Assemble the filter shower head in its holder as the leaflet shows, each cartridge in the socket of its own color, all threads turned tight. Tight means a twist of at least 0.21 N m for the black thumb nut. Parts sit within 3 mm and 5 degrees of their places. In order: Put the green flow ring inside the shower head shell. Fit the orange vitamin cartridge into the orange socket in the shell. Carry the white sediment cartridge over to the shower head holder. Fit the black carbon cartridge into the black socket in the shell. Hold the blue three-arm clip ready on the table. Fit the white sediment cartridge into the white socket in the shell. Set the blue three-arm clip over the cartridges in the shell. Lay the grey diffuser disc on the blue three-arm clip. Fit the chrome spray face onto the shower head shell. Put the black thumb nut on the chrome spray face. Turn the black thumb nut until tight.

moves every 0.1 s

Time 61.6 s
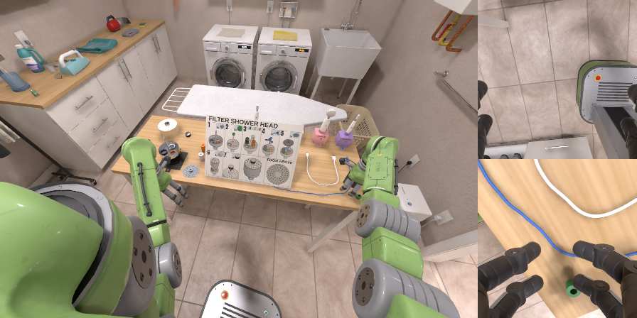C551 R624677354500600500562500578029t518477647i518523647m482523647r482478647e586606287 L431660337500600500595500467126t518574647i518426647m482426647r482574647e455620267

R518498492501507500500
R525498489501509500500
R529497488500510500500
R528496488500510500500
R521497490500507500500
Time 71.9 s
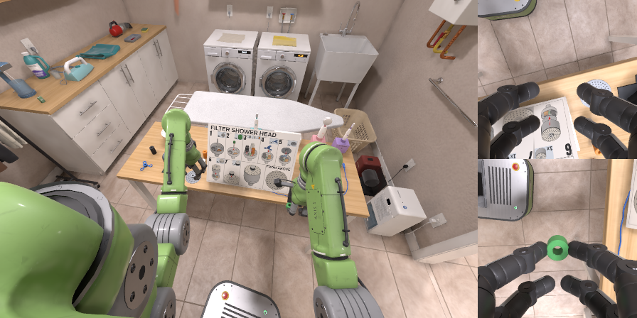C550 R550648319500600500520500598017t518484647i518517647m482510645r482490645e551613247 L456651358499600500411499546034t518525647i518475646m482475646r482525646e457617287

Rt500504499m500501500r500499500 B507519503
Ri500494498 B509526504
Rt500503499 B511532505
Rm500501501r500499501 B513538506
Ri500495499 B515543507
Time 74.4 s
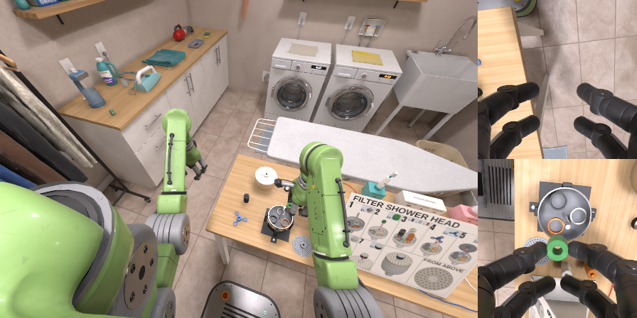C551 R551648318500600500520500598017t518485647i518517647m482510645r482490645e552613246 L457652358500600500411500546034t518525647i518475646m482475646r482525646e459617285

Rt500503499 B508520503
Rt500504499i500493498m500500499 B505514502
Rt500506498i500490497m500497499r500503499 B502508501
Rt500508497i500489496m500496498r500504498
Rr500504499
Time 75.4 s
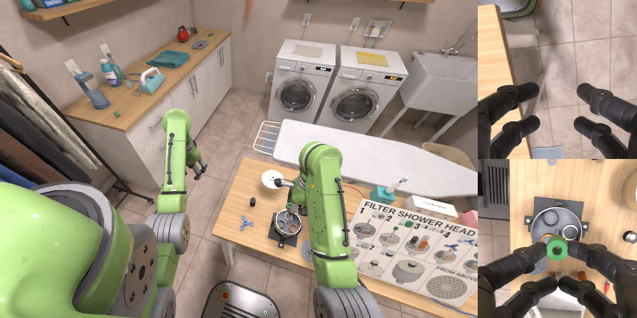C551 R550648319500600500520500598016t518484647i518516647m482508644r482492644e551613247 L456652358500600500411500546034t518525647i518475646m482475646r482525646e458617286

Rt500504499i500495499m500504501r500496501
Rt500503499i500496499r500496501
Rt500504499i500495499r500498501
R501500498i500494498m500499500r500501500
R504502498t500505498i500493497
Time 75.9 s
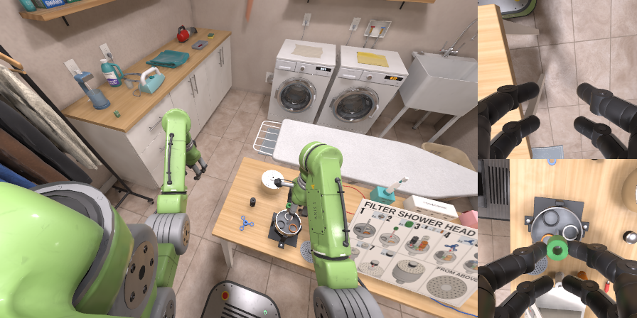C550 R550648319500600500520500598017t518484647i518517647m482512645r482488646e551613247 L456652358500600500411500546034t518525647i518475646m482475646r482525646e458617286

R508505497
R513508495500501500500i500494498
R515510493t500504499m500501500r500499500
R511510495m500500499r500500499
R505508497
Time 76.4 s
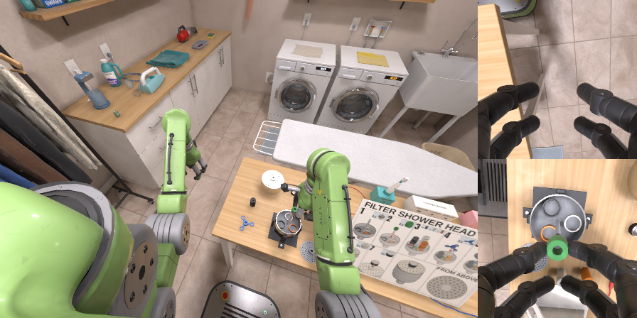C551 R556653317500600500521500598017t518484647i518517647m482511645r482489645e553617244 L456652358500600500411500546034t518525647i518475646m482475646r482525646e458617286

R501504499
Rt500505498i500493498m500499500r500501500
Rt500506498i500491497m500498500r500502500
Rm500497500r500503500
Rm500498500
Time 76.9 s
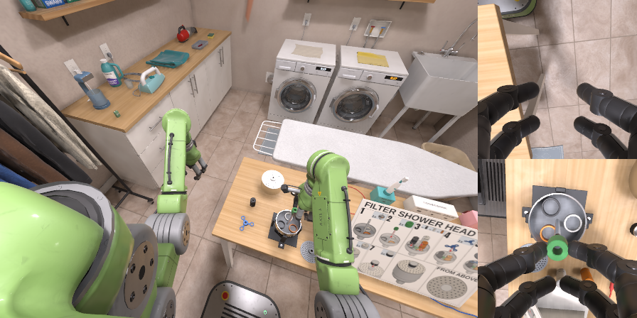C551 R556654317500600500521500598016t518484647i518517647m482509644r482491644e553618244 L456652358500600500411500546034t518525647i518475646m482475646r482525646e458617286

R499502499i500492497m500500501r500501500e500500500
R499505499t500504498i500494498m500502500r500498500e500500499
R499506499t500503499i500495499m500503501r500496501e500501498
R500506499i500496499m500504501r500496501e500502498
R500506499i500495499m500502501e500502499
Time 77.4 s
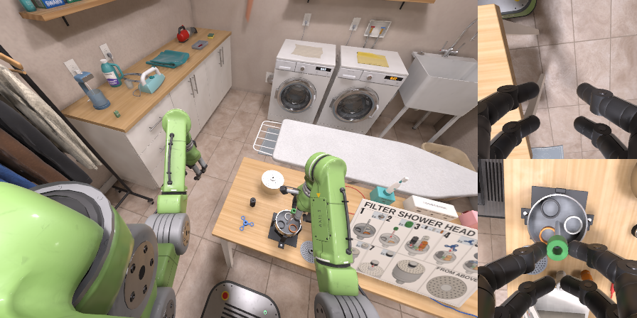C551 R556656317500600500521500598017t518484647i518517647m482511645r482489645e553618244 L456652358500600500411500546034t518525647i518475646m482475646r482525646e458617286

R500505499t500505499i500493498m500500499r500501500
Rr500501500
Rm500499500
Rt500504498i500494498m500501501r500499500
Rt500503498i500495498m500502501
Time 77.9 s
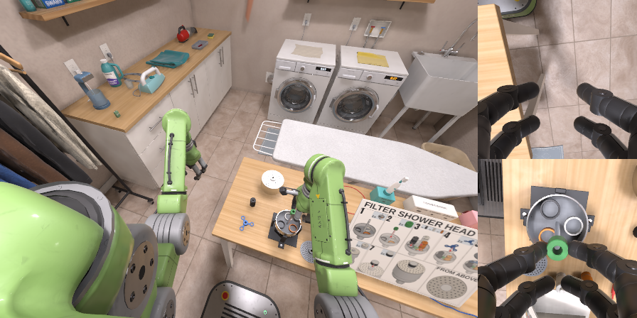C551 R556658317500600500521500598017t518484647i518517647m482511645r482490645e553619244 L456652358500600500411500546034t518525647i518475646m482475646r482525646e458617286

R500501498i500496499m500502501r500497501
R500506498t500502499
R500512499t500505498i500492497m500497499r500502499e500505498
R500521499t500508497i500488495m500493497r500507497e500508497
R500531499
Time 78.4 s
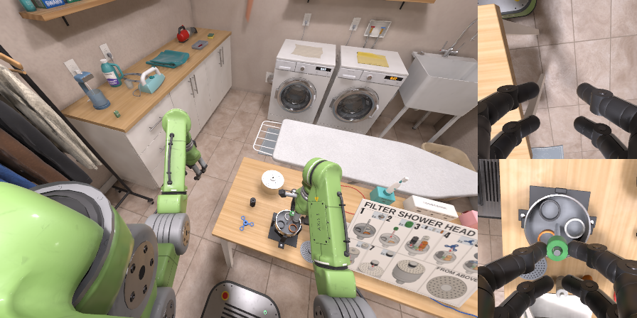C551 R556661317500600500521500598017t518484647i518517647m482511645r482488645e553621243 L456652358500600500411500546034t518525647i518475646m482475646r482525646e458617286

R500535499t500509497i500488496m500495498r500506498
R500533499
R500526498
R500517498t500507498i500489497m500499500r500501500
R500508499t500506498i500490497m500500501r500499500
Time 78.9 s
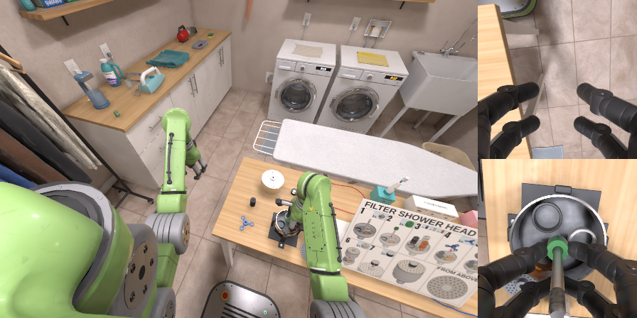C551 R556678317500600499521501598016t518485647i518517647m482507644r482493644e552628241 L456651358500600500411500546034t518525647i518475646m482475646r482525646e458616286

Rt500505498i500492497m500501500
Rt500504499i500493498m500503501r500497501
Ri500495498m500504501r500496502
Rt500503499i500496499m500503501r500497501 L501500499500501500500
R500499499500499500500t500501500i500499500m500499500r500501500 L504501498500504500500
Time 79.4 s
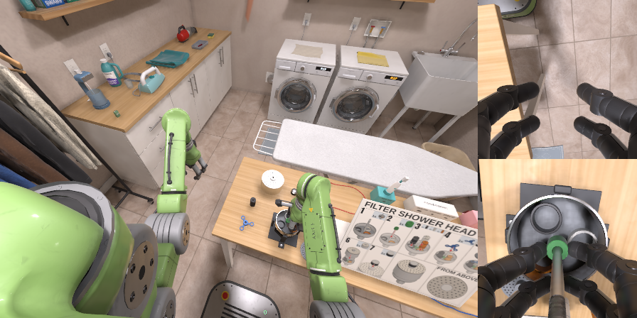C551 R556678317500600500521500598017t518484647i518517647m482511645r482490645e553629241 L456651358500600500411500546034t518525647i518475646m482475646r482525646e458616286

R500499499500498500500t500499500i500501500m500498499r500502499 L508503497500509500500e502501497
R500498499500497500500m500499499r500501499 L515506496500519500500e504502495
R500497498500497500500t500498499i500502499m500501499r500499499 L522510494501528499500e506503494
R501493498t500498500i500502500m500503500r500497500 L529513493501535500500e507504492
R503489498501499500500t500496500i500504500m500504501r500496500e500497501 L532515492500538500500e508501491
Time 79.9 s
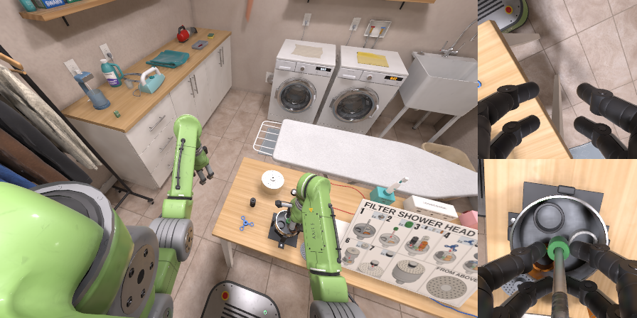C551 R556678317500600500517500598022t518482647i518519647m482510644r482490644e553628241 L466657356500600500436500577034t518525647i518475646m482475646r482525646e460619283

R515489494501498500500t500497500e502496497 L533515492500540500500e508504493
R529492489500496500500i500501499m500506501r500494501 L533516492500541500500
R540496488500494500500i500499500m500507502r500493502 L534515492500541499500
R545501492500492500500i500499500 L534515492500541499500
R543507506499492500500m500504501r500496502 L533515492501541499500
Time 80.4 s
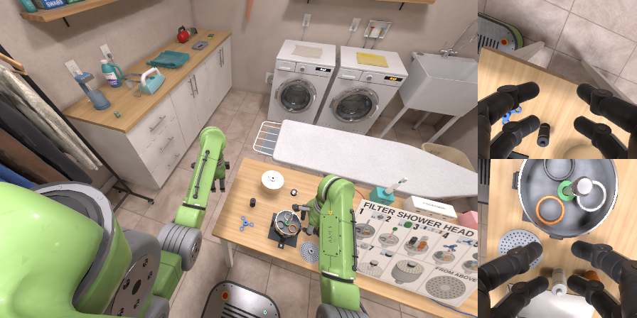C550 R571676313499600501509500600026t518479647i518521647m482518646r482482646e555627239 L483666353500600500505500600034t518525647i518475646m482475646r482525646e465624281

R538510521500492500500r500497501 L532516493500540500500
R530512530500493499500m500502500 L530514494500537500500
R522511531500494499500 L526512495500532499500
R514508524500496499500 L518509495500523499500
R507504514501497499500 L510505496500514499500
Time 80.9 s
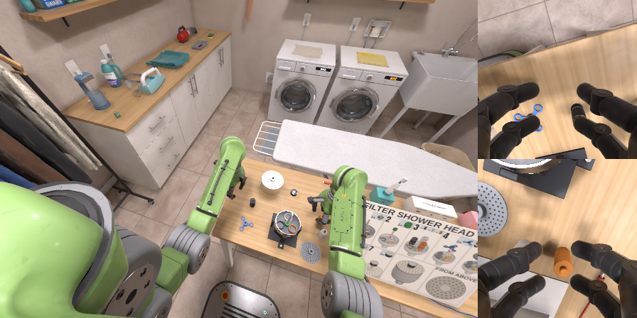C551 R586681325499600499497501600026t518479647i518521647m482520646r482480647e561626253 L497673349499600500562501579034t518525647i518475646m482475646r482525646e468630280

R502501505 L504501496501507499500
hold
L499499498500500500500
hold
hold
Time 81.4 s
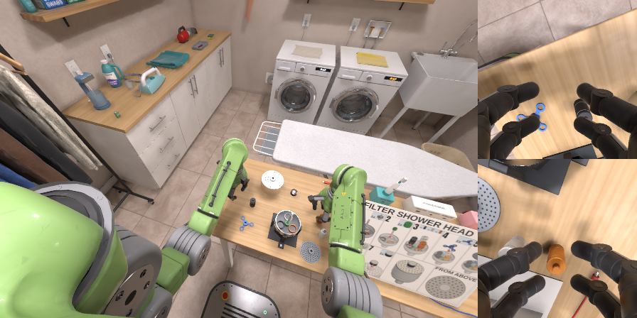C550 R587682328500600500496500600026t518479647i518521647m482521646r482480647e562626255 L499674349500600500567500575034t518525647i518475646m482475646r482525646e468630281

hold
hold
R499499499 L499499499
hold
R499500499
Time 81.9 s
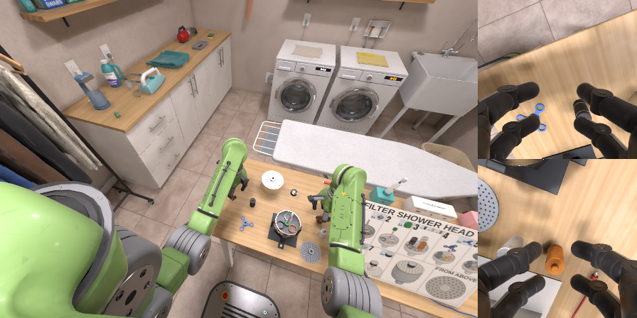C551 R587682327500600500496500600026t518479647i518521647m482521646r482480647e562626255 L498674349500600500566500575034t518525647i518475646m482475646r482525646e468630280

R499500499
hold
hold
R502506498t500495500i500505500m500505500r500495500
R503513497
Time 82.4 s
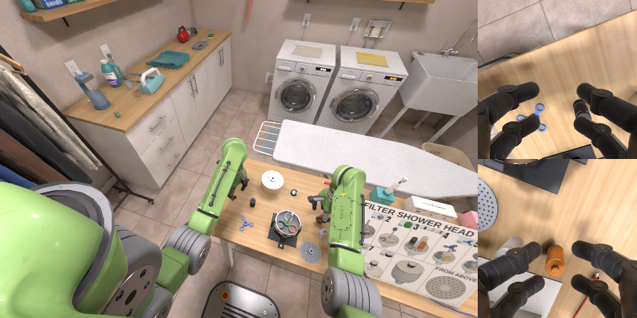C551 R587683327500600500496500600027t518478647i518521647m482521646r482479647e562627254 L499674349500600500566500575034t518525647i518475646m482475646r482525646e468630281

R503520497t500496500
R502523497
R501519498
R500512499
R500506499
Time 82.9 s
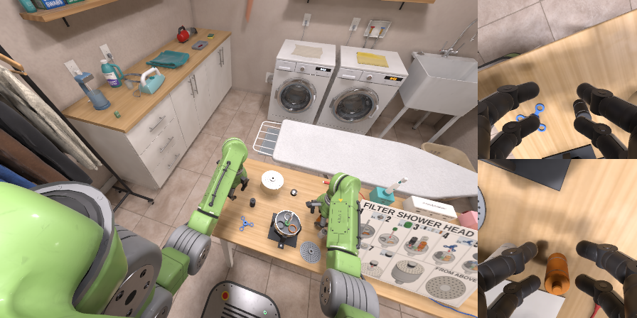C551 R588693327500600500496500600036t518474647i518526647m482525647r482475647e562630254 L498674349500600500566500575034t518525647i518475646m482475646r482525646e468630281

hold
hold
R499499499
Rt500503500i500496500m500497500r500503500
Rt500506500i500494500m500495500r500505500
hold
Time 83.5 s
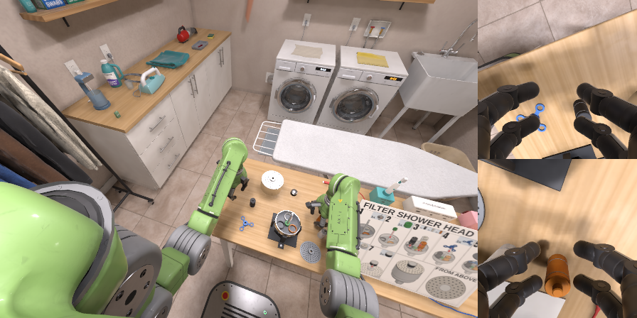C551 R588694327500600500496500600028t518478647i518522647m482523647r482478647e562630254 L498674349500600500566500575034t518525647i518475646m482475646r482525646e468630281

Rt500506500i500494500m500495500r500505500
Rt500502500i500498500m500498500r500502500
Rt500505498i500493497m500494498r500506498
R500498499t500508497i500487495m500487496r500513496
R500493499t500512495i500481492m500481492r500519492
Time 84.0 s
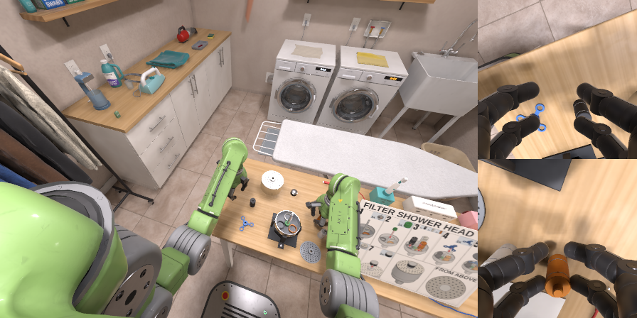C551 R588693327500600500496500600009t518487645i518511644m482519646r482481646e562630254 L498674349500600500566500575034t518525647i518475646m482475646r482525646e468630281

R499486498500499500500t500510496m500481493r500519493
R497477494500492500500t500505498i500492497m500483493r500517493
R494469489500483500500t500492504i500513506m500499501r500501501
R490469481500472500500r500502501
R486472476500463500500m500498501
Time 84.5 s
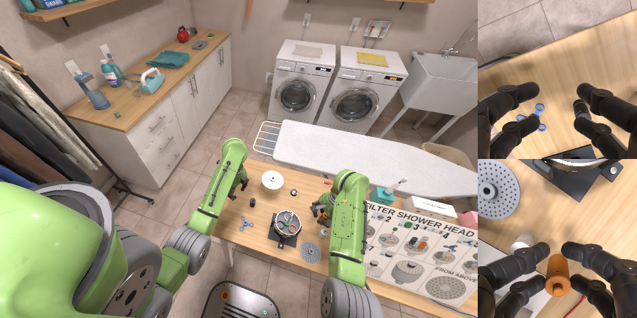C551 R586681322500600501473499596010t518486646i518512645m482520647r482481647e560627249 L498674349500600500566500575034t518525647i518475646m482475646r482525646e468630280

R485474473499459500500t500497501
R485474474499458500500i500502500m500496499r500504499
R483477476499457500500m500495499
R480480480499457500500r500505499
R475485485499458500500m500494499
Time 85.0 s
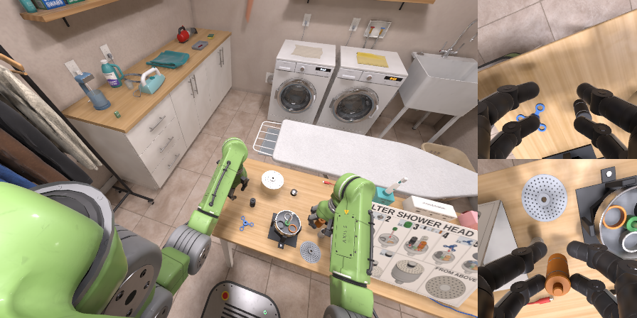C550 R576668310500600501410500544018t518483647i518517647m482519648r482481648e555621237 L499674349500600500566500575034t518525647i518475646m482475646r482525646e468630281

R470489490499458500500r500506498e494494489
R466494495499458500500m500494498e495499494
R464498499499460500500m500494498
R469499500499467501500m500493497r500506498
R476500500500475501500r500507498
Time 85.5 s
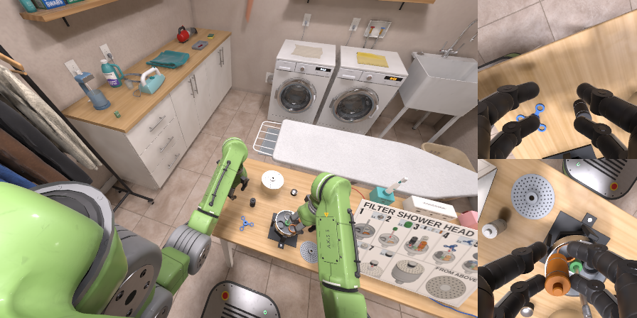C551 R559666308500600500403500477018t518483647i518517647m482519647r482481647e553619233 L499673349500600500566500575034t518525647i518475646m482475646r482525646e469630281

R487503500500486501500m500493497
R495506499m500492497r500508497
hold
R500501499
Rr500509497
Rm500491497
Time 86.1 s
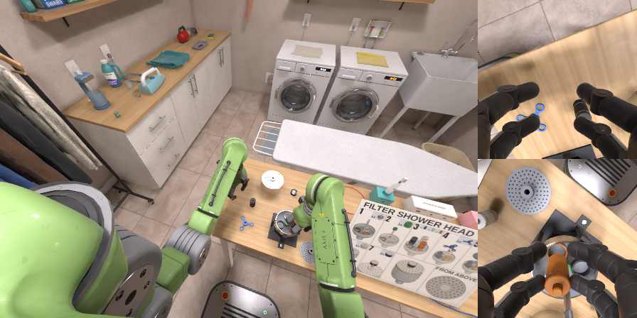C551 R557668309500600500405500469018t518483647i518517647m482519647r482481647e552619233 L499673349500600500566500575034t518525647i518475646m482475646r482525646e468630281

R500500499
R500505499r500510497
R500511499
R501514499m500490497r500510496
R501513499r500511496
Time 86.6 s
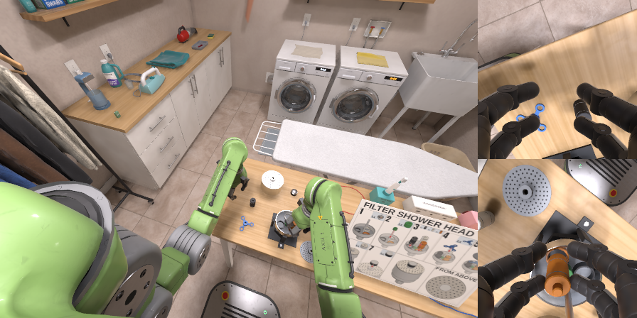C551 R557672309500600500405499469018t518483647i518517647m482519647r482481647e552621233 L499673349500600500566500575034t518525647i518475646m482475646r482525646e468630281

R500511499
R500508499
R499507499m500489496r500511496
R499507499
R500505499m500488496r500512496
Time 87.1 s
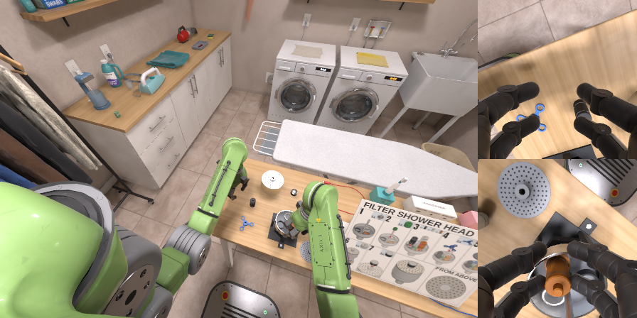C551 R557677309500600500405499469018t518483647i518517647m482518647r482482647e552623232 L499673349500600500566500575034t518525647i518475646m482475646r482525646e468630281

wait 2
Rm500488496
Rt500497500i500503500m500490496r500510496
Rt500491500i500508500m500497497r500503497
R500499499500502500500i500508500m500498497r500502497
R500498499500503500500m500499497r500501497
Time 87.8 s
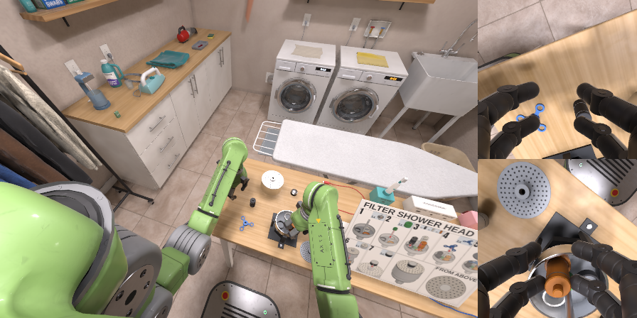C551 R557677309500600500404499470031t518476647i518523647m482519646r482481645e552624232 L499673349500600500566500575034t518525647i518475646m482475646r482525646e468630281

R500497499500503500500m500500499r500500499
R499492498m500501499r500499499
R499484498m500502500r500498500
R500471499m500503501r500497501
R501460500500503500500m500504502r500496502
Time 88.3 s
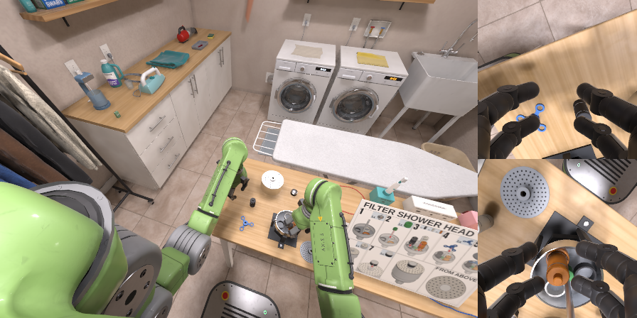C551 R557672308499600500404499473035t518474647i518525647m482521644r482479644e552621233 L499673349500600500566500575034t518525647i518475646m482475646r482525646e468630281

R506459500500513500500m500504502r500496502e501486508
R512466501500525500500e502492510
R517485502500535500500
R520504502499541500500
R521518501499544500500e503514506 Le500499500
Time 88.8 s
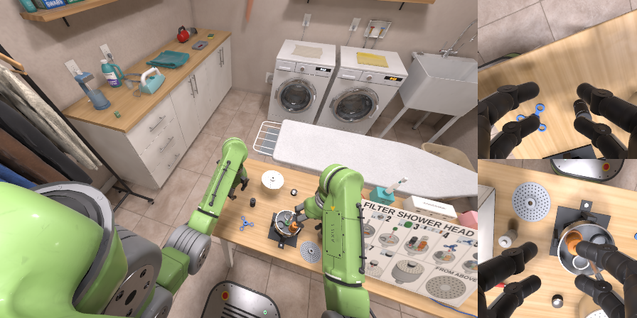C550 R564659309499600500402499521035t518474647i518525647m482525646r482475646e553619237 L499673349500600500566500575034t518525647i518475646m482475646r482525646e469630281

R521522502500544500500
R521524502500544499500
R521525501500544499500
R521526501500544500500
R521525502500543500500
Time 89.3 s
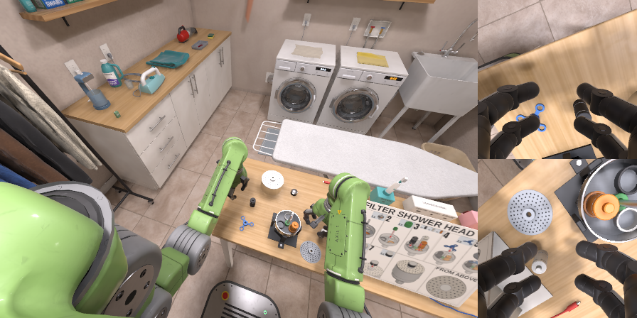C551 R575671311499600500448500585035t518474647i518525647m482525646r482475646e556629239 L499673349500600500566500575034t518525647i518475646m482475646r482525646e468629281

R520523502500541499500
R517521501501538499500
R513515500501528499500
R508509500501517500500
R503504499500509500500
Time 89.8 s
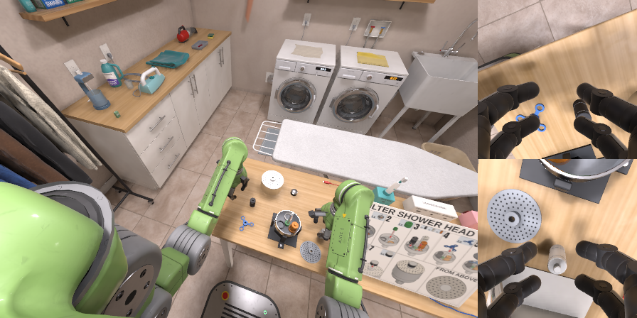C551 R583681311499600500503500600035t518474647i518525647m482525646r482475646e557636241 L498673349500600500566500575034t518525647i518475646m482475646r482525646e468629281

hold
hold
R501506499
R502513499
R502520499
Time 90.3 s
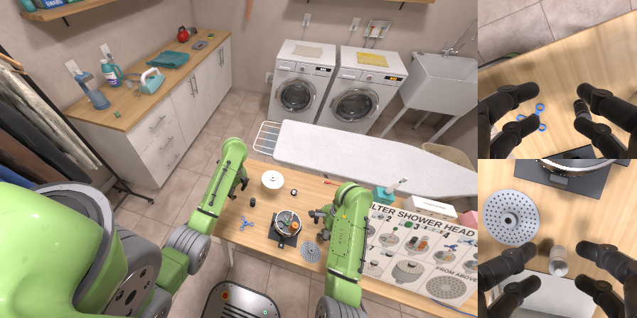C551 R584684311500600500506501600035t518474647i518525647m482525646r482475646e558637241 L499673349500600500566500575034t518525647i518475646m482475646r482525646e468629281

R501523499
R500519499
R500512499
R500505499
hold
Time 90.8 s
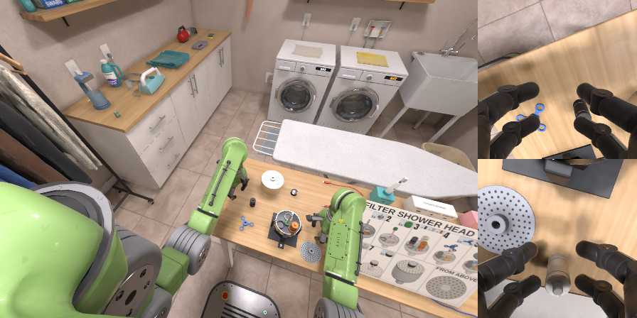C551 R585693312500600500506500600035t518474647i518525647m482525646r482475646e557640240 L499673349500600500566500575034t518525647i518475646m482475646r482525646e468629281

hold
Rt500503500i500497500m500498500r500502500
Rt500505500i500495500m500495500r500505500
Rt500505500
Rt500505500i500495500m500495500r500505500
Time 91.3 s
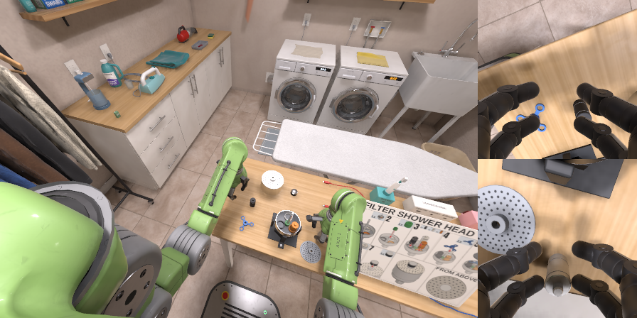C551 R585693311500600500506500600026t518479647i518521647m482521646r482479646e557640240 L499673349500600500566500575034t518525647i518475646m482475646r482525646e468629281

Rt500504500i500495500m500495500r500504500
Rt500504499i500494499m500495499r500505499
Rt500507497i500489496m500488496r500512496
Rt500511495i500484493m500482493r500518493
Ri500487494m500483493
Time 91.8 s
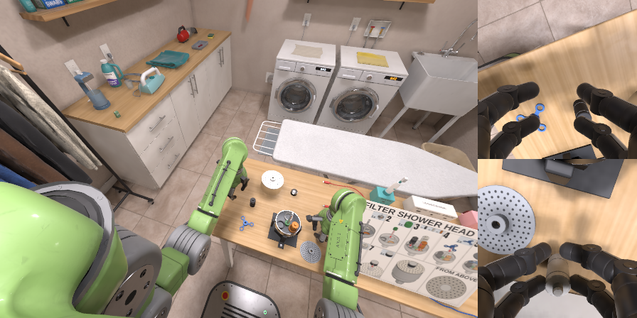C551 R585693311500600500506500600002t518490643i518507642m482518646r482482646e557640240 L499673349500600500566500575034t518525647i518475646m482475646r482525646e468629281

R500493499t500505498i500493497m500484494r500516494
R500485499t500492504i500512505m500499500r500501500
R499471499m500499501r500502501e501489503
R499459499i500511505m500498501
R500450499
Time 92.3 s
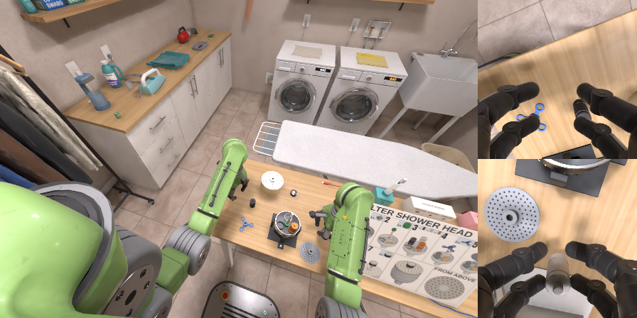C551 R585681311500600500506500600017t518484646i518516646m482520648r482481648e557637241 L498675349500600500566500575034t518525647i518475646m482475646r482525646e468630281

R499448500500498500500m500496499r500504499
R496451502500487500500m500495499
R493459503499474500500m500495498r500505498
R491471504499464500500m500495498
R490483505499459500500m500494498r500505498
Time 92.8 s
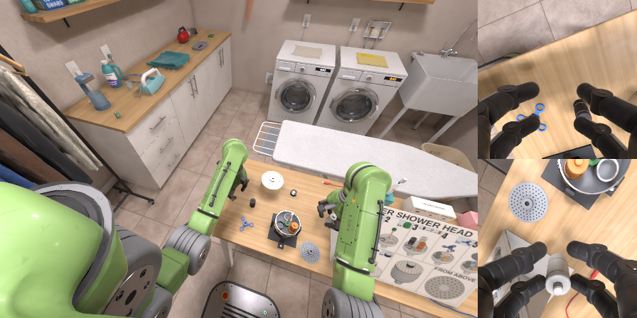C551 R582660313500600500466500594018t518483646i518517647m482519647r482481647e558624244 L499675349500600500566500575034t518525647i518475646m482475646r482525646e468630281

R489492505500456500500m500494498
R489496505500456500500r500506498
R489498505500456500500m500493498
R489499505500456500500r500507498
R489501505500457500500m500493497
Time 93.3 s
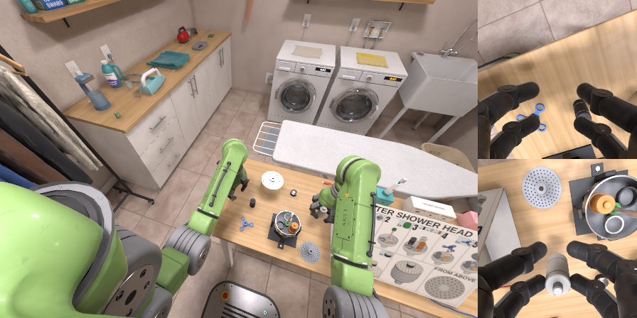C551 R577659316500600500412500547018t518483646i518517647m482519647r482481647e557619245 L499675349500600500566500575034t518525647i518475646m482475646r482525646e468630281

R488502505500457500500m500492497
R489503505500456500500r500508498
R489503505501456500500r500508497
R489503505501457501500m500492497
R489504505500457500500r500509497
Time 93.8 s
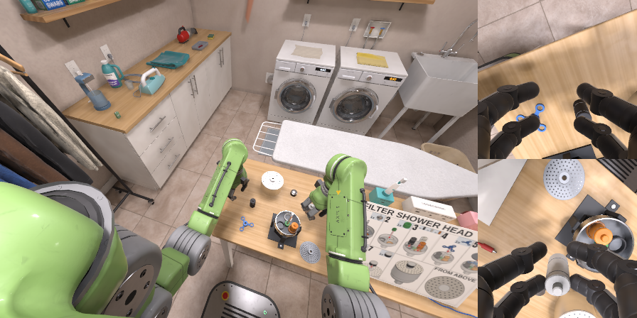C551 R571660319500600500405500470018t518483646i518517647m482519647r482481647e556616246 L499675349500600500566500575034t518525647i518475646m482475646r482525646e468630280

R489504505500456500500m500491497
R489504505501456500500r500509497e498502504
R489504505501456500500r500510497e498504504
R489504505500457500500m500490497
R489503505500456500500
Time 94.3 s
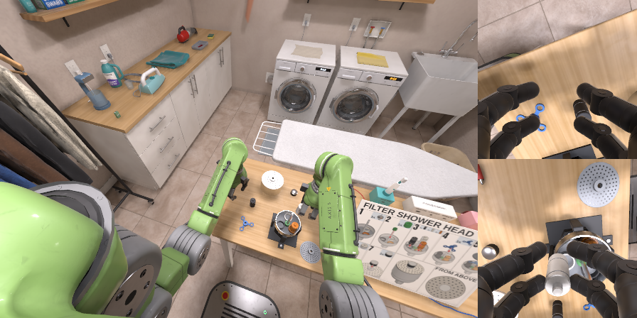C551 R565662323500600499463499407018t518483646i518517647m482518647r482481647e555615248 L499674349500600500566500575034t518525647i518475646m482475646r482525646e468630281

R489504505501456501500r500511497e498501504
R490504505501457501500e498502504
R489504505501457500500m500489497
R489503505500456500500r500511496e498499505
R489504504500457500500e498501505
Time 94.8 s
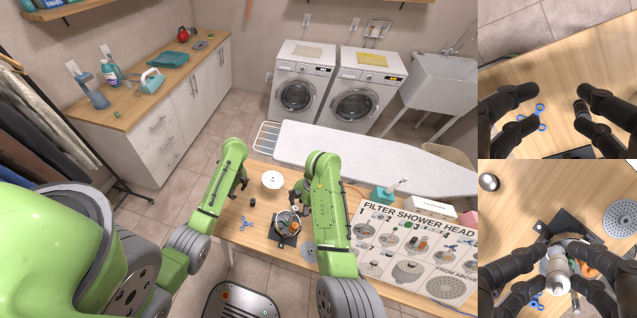C551 R559664326500600500542500409018t518483646i518517647m482519647r482482647e554614250 L499673349500600500566500575034t518525647i518475646m482475646r482525646e468629281

R490504504501460500500m500488497r500512496e498499504
R492503503501467500500e498498503
R495504502501480500500m500487496
R498506500500491500500
R500504499r500512496
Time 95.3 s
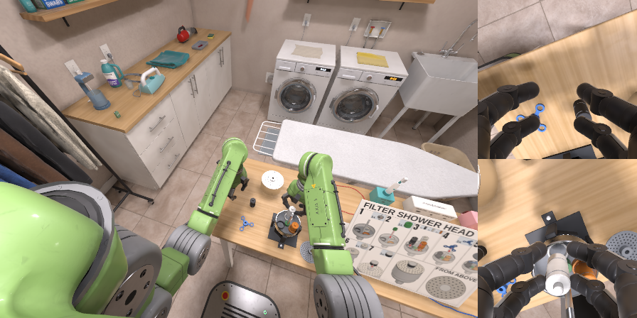C551 R557667328500600500575500434018t518483646i518517647m482519647r482482647e553614251 L499674349500600500566500575034t518525647i518475646m482475646r482525646e468630281

Rm500487495
Rm500486495r500513496
hold
R500500499m500486495r500513495
R500505499
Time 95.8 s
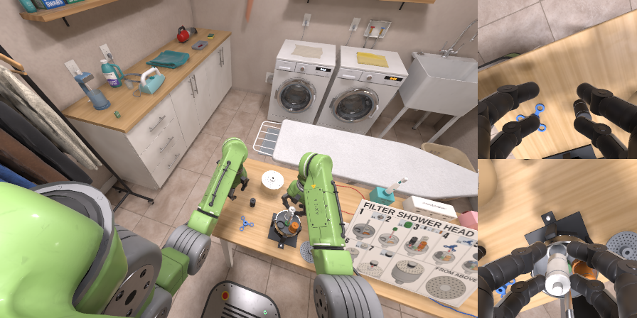C551 R557668328500600500575500433018t518483646i518517647m482518647r482482647e553614251 L499674349500600500566500575034t518525647i518475646m482475646r482525646e468630281

R500511499m500486494r500514495
R500513499r500514495
R500513499m500485494
R500511499
R500509498
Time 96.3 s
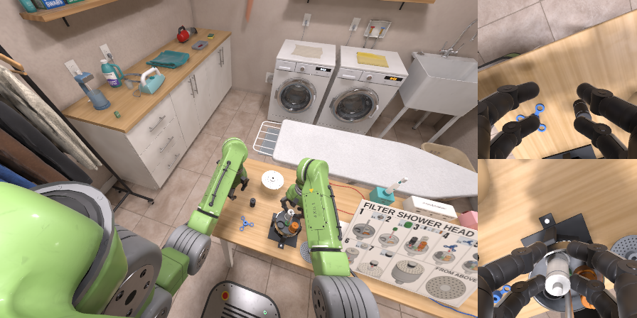C551 R557674328500600499575499433018t518483646i518517647m482518647r482482647e553617251 L499674349500600500566500575034t518525647i518475646m482475646r482525646e468630281

R500507499r500515494
R500507499
R500504499
Rm500484494
Rr500515494
hold
Rt500497500i500503500m500487494r500513495
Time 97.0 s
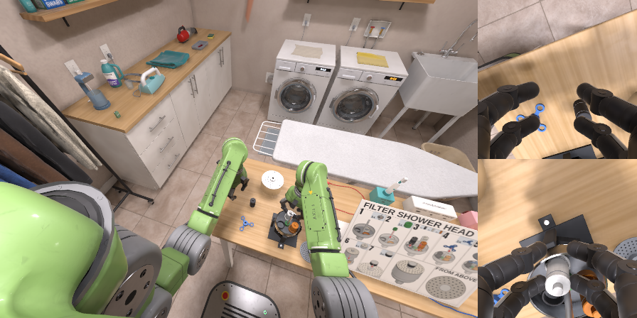C551 R557677328500600500575500433018t518483646i518517647m482518647r482482647e553619251 L499674349500600500566500575034t518525647i518475646m482475646r482525646e468630281

R500499499500499500500t500491500i500509500m500493495r500506496
R500499499500498500500m500495495r500505496
R500498499500497500500i500506500m500496496r500504496
R500497499500497500500m500497498r500503498
R500492499m500498499r500502499 L503501499500498500500
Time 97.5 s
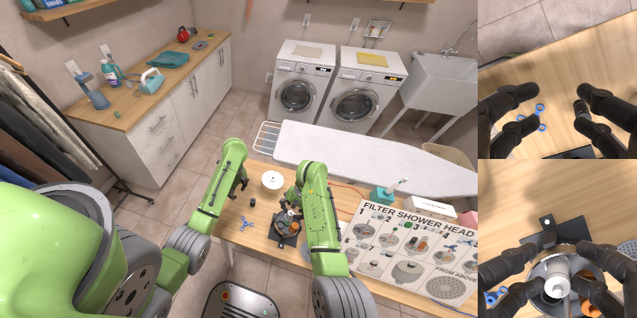C551 R557676328500600500577500436035t518474647i518525647m482519644r482481644e553618251 L499674349500600500566500575034t518525647i518475646m482475646r482525646e468630281

R501484500501499500500m500499500r500501500 L508504499500496500500
R507474505500499500500m500500501r500499500 L517508500500494500500
R516469511500498500500m500501501 L524511500500491500500
R528477521500496500500m500502501r500498501 L527513500501489500500
R539490529500494500500m500503501r500497501 L526513500501489500500
